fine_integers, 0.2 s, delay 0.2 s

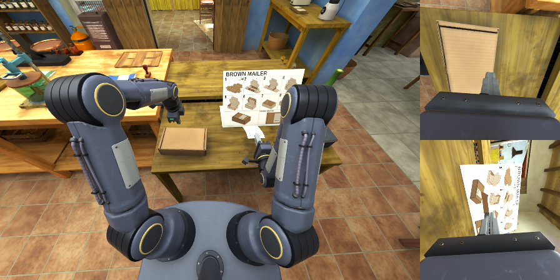R 468 -214 146, 99 6 -14, 14 1 99, 0. L 554 189 152, 18 0 -98, 98 1 18, 0. Base. Head 2 54. Camera 46 2 704, 58 2 -81, 4 -100 0
46763,-21429,14569,12718,13629,11811,7,55422,18851,15162,21225,21376,1914,0,0,0,0,352,9503

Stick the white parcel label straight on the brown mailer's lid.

46731,-12086,14063,12691,13418,11770,41,55422,18886,15159,21222,21374,1903,0,-3,0,-1,373,9495
